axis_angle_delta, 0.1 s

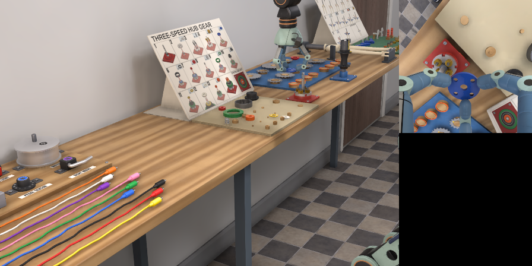R 500 -32 111, -2 -3 -100, 89 45 -3, 40, tips 0 -31 133, 23 13 132, -23 13 132. Base. Camera -612 1503 551, 67 -66 -33, -71 -70 -4

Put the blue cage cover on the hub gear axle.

position: -0.8 -1.5 0.0; gripper: 2.6; thumb: 0.0 0.2 -0.1; index: -0.3 -0.1 -0.1; middle: 0.4 -0.3 -0.2
